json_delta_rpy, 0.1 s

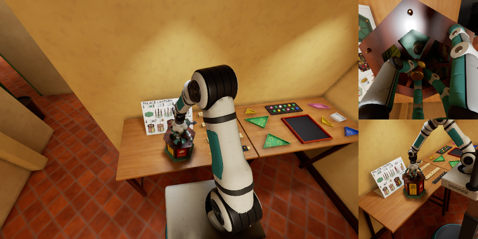R 537 108 1033, 0 0 -100, -56 83 0, 16, tips 0 -18 146, 89 -29 145, 9 12 146, -10 12 146, -89 -29 145. Base. Camera 20 178 1816, 64 -8 -76, -13 -99 0

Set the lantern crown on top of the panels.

{"arm": {"position": {"x": 0.0, "y": 0.0, "z": 0.5}, "grip": 0.11, "thumb": {"thumb_x": 0.0, "thumb_y": -2.5, "thumb_z": 1.0}, "middle": {"middle_x": 0.6, "middle_y": 2.1, "middle_z": 0.6}, "ring": {"ring_x": -0.6, "ring_y": 2.1, "ring_z": 0.6}}}
